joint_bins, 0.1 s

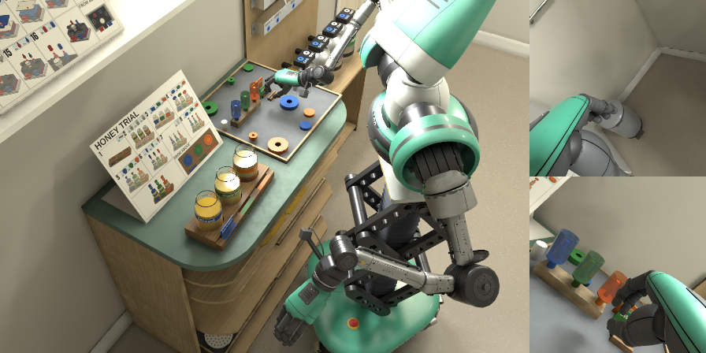R joints 44 103 -94 127 -26 -53 129, 350 -474 884, 37 -20 -91, 80 -43 42, 15, tips 15 41 124, 21 74 125, 4 69 125, -9 33 68, -19 34 62. L joints -24 40 34 133 29 -87 37, 350 455 970, -1 1 -100, -82 -57 0, 96, tips 15 12 123, 21 -106 124, 4 -106 125, -12 -107 122, -28 -104 102. Torso joints 318. Base. Camera 448 1001 2083, -3 -67 -74, -100 5 -1

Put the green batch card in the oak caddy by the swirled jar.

128 130 127 114 120 140 139 39 128 128 128 128 128 128 128 128 128 128 128 128 128 128 128 128 128 128 128 128 128 128 255 128 128 128 128 128 128 128 128 128 128 128 128 128 128 128 128 128 128 128
